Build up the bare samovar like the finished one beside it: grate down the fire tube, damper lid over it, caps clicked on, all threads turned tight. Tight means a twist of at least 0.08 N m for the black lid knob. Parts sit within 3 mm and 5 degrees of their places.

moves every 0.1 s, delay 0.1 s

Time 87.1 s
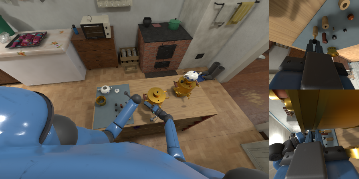C555 R523692352429516568526597503013e556651239 L489704358475592531419498442013e459650273 E514556

L521494521492511489500
L521494521492511489500
L520495519491511488500
L519495517491511488500
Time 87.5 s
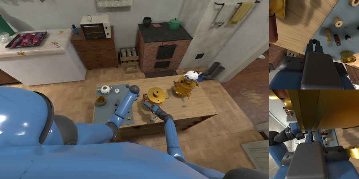C555 R523692352429516568526597504013e556651239 L498701368497598521410506457013e463647285 E514556

L519496516491510488500
L520496515490510488500
L520496514490510489500
L520496513490510489500
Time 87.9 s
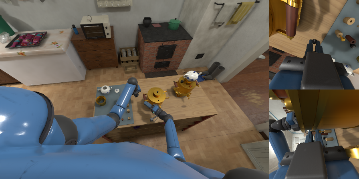C555 R523692352429516568526597504013e556651239 L507699375517598505406518470013e466642298 E514556

L520496512490510488500
L520494511490510488500
L520492509490510488500
L519490506492509489500
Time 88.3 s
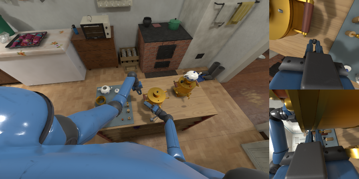C555 R523692352429516568526597504013e556651239 L515698380533593486407531481013e470632314 E514556

L515491502494506491500
L510494498496504494500
L505496498498502497500
L502498499499501499500
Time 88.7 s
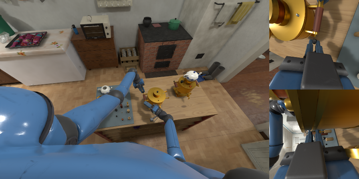C555 R523692352429516568526597504013e556651239 L522694382544586473410542487013e472622325 E514556

hold
hold
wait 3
L501500498
L501501497
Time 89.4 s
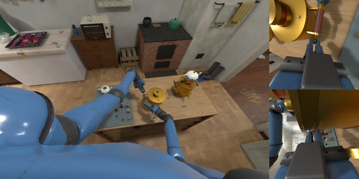C555 R523692352429516568526597503013e556651239 L522694382544585471410542488013e472621326 E514556

L501500495
L501500493
L501500493
L502500494
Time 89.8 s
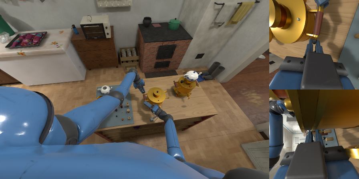C555 R523692352429516568526597503013e556651239 L523694380544585472410542488013e472623323 E514556

L501499496
L501500498
hold
hold
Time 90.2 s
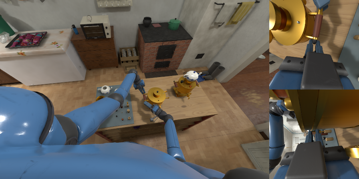C555 R523692352429516568526597503013e556651239 L523694378544585472410542488013e472625321 E514556

R501500502 L501500497
R501500504 L501500496
R500499506 L502500493
R500499508 L502501492
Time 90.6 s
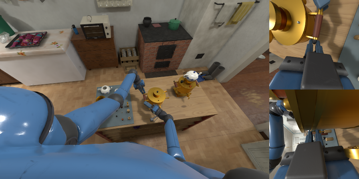C555 R523693352429516568525597504013e556651240 L523694378544586473410542488013e471626321 E514556

R500499509 L502501490
R500499510
L503502489
hold
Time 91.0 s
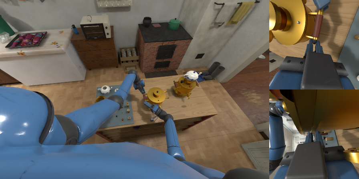C555 R523693352428516568525597504013e556651240 L523693378544586475410542488013e471628319 E514556

hold
R500499505 L502502493
R501499502 L501502497
R501499500 L501501499
R501499499 L500501501
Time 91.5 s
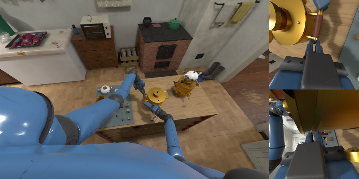C555 R523693352428516568526597504013e556651240 L523694378544586473410543488013e472626320 E514556

L500500502
hold
hold
hold
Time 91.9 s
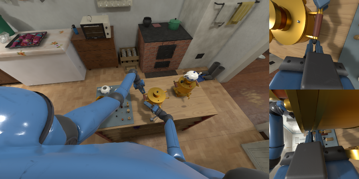C555 R523692352429516568526597503013e556651239 L523694378544585471410542488013e472625322 E514556

L500500505
R501499500 L499500510
L499500508
L500500504
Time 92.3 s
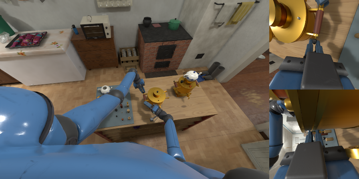C555 R523692352429516568526597503013e556651239 L523694381544585471410543488013e472622325 E514556

hold
hold
hold
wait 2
L500499498
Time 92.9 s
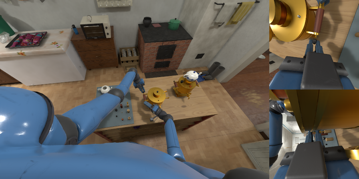C555 R523692352429517568526597503013e556651239 L523694382544585471410542488013e473620326 E514556

L500499496
L500499494
L501500493499499500500
L502500493
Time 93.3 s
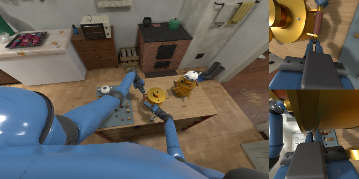C555 R523692352429517568526597503013e556651239 L523694380544585472410542488013e472623324 E514556

L501500494
L501499496
hold
hold
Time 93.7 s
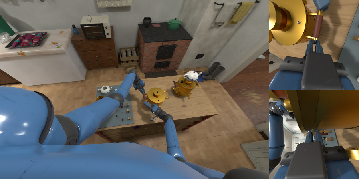C555 R523692352429516568526597503013e556651239 L523694378544585471410542487013e472625321 E514556

R501500500500500500510 L500500499500501500510
hold
L500500499500500500500
hold
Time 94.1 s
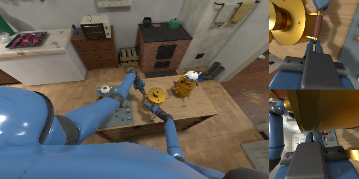C555 R523693352429516568526597504013e556651239 L523694378544585471410542488013e472625321 E514556

hold
hold
R501500498 L500498501
R506498492 L495491504
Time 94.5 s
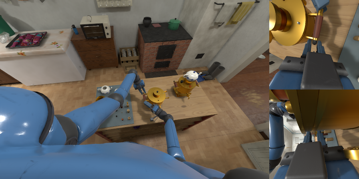C555 R523692353429516569526597504023e556651240 L523694378544585471410542487023e471626321 E514556

R511497487500499499500 L490483506
R505498488499496494500 L487482508504499501500
R496500491498493488500 L487486510508497502500
R493502493497492485500 L491493511510494501500
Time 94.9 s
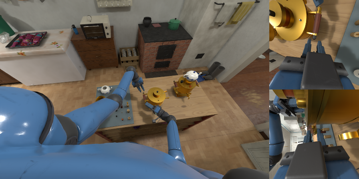C555 R526692348428522565532595504023e556651236 L518687381544587476410542488023e469627320 E514556

R494503494495493484500 L498501510511492500500
R495502496493493484500 L506511506512493498500
R496502497493494484500 L513518502512495496500
R497502498493494484500 L514518499508498496500
